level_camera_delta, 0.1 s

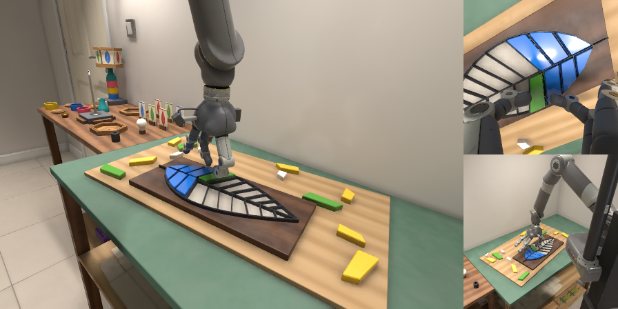R -32 278 557, -2 100 4, -48 -4 88, 31, tips 0 -28 159, 30 116 165, 0 26 161, -30 125 156. Base. Camera 339, 2 39 92, 100 -6 0

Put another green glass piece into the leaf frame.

R465483504500515500499t500501499i500505496m500500499r500500500 B500500500
